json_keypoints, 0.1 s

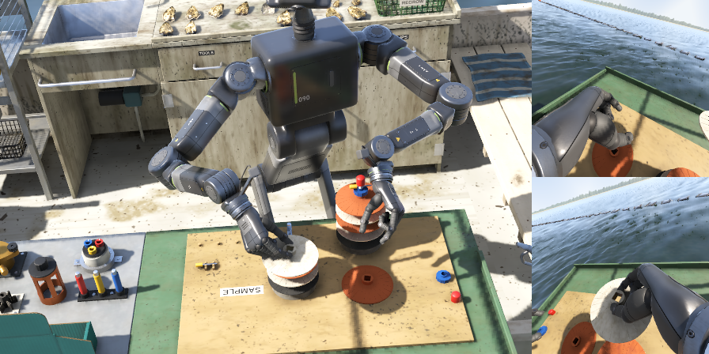R 591 -301 254, 29 70 -65, 92 -39 -1, 13, tips 15 27 124, 15 66 125, 6 45 63, -10 42 56, -22 42 51. L 590 -67 209, 33 -65 -68, -89 -45 0, 30, tips 15 -15 125, 15 -78 126, 6 -43 74, -10 -40 66, -21 -39 59. Base. Camera 1807 -693 1538, -74 22 -64, 34 94 -8
{"right": {"points": [556.1, -384.3, 332.8, 575.6, -294.0, 254.5, 606.3, -307.0, 254.2], "thumb": [15.4, 27.4, 124.3], "index": [15.1, 66.3, 125.3], "middle": [6.4, 45.2, 62.7], "ring": [-10.1, 42.0, 56.5], "little": [-21.8, 41.8, 51.2]}, "left": {"points": [550.3, 10.8, 290.8, 567.3, -78.6, 208.6, 612.2, -56.1, 208.8], "thumb": [15.5, -15.3, 124.9], "index": [15.4, -77.8, 125.6], "middle": [6.0, -43.4, 74.2], "ring": [-9.7, -39.9, 65.9], "little": [-21.4, -38.8, 59.4]}, "base": [0.0, 0.0, 0.000]}

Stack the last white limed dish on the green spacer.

{"right": {"points": [516.5, -371.8, 358.7, 535.1, -282.2, 280.4, 554.1, -288.6, 280.2], "thumb": [16.3, 41.4, 120.7], "index": [17.0, 52.9, 121.7], "middle": [6.4, 44.8, 63.2], "ring": [-10.2, 42.8, 55.7], "little": [-21.4, 41.6, 51.3]}, "left": {"points": [562.9, 53.7, 276.7, 589.7, -34.7, 196.1, 632.0, -7.9, 196.3], "thumb": [16.0, -15.6, 124.9], "middle": [6.2, -43.5, 73.8], "ring": [-9.7, -39.7, 65.3], "little": [-21.3, -38.7, 59.0]}, "base": [0.1, 0.2, 0.000]}
